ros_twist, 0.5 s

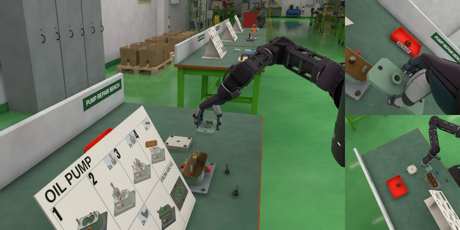R 483 -153 974, 0 6 -100, 100 -2 0, 52, tips 13 5 105, 17 70 105, 3 70 105, -11 70 102, -23 67 92. Base. Camera 353 841 1375, 23 -91 -34, -97 -25 1

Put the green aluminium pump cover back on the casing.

twist: {linear: {x: 0.025, y: 0.217, z: 0.001}, angular: {x: 0.00, y: 0.00, z: 0.02}}
gripper: {position: 0.037}
thumb: {thumb_x: 0.000, thumb_y: 0.000, thumb_z: 0.000}
index: {index_x: 0.000, index_y: 0.000, index_z: 0.000}
middle: {middle_x: 0.000, middle_y: 0.000, middle_z: 0.000}
ring: {ring_x: 0.000, ring_y: 0.000, ring_z: 0.000}
little: {little_x: 0.000, little_y: 0.000, little_z: 0.000}
cmd_vel: {linear: {x: 0.000, y: 0.000}, angular: {z: 0.000}}
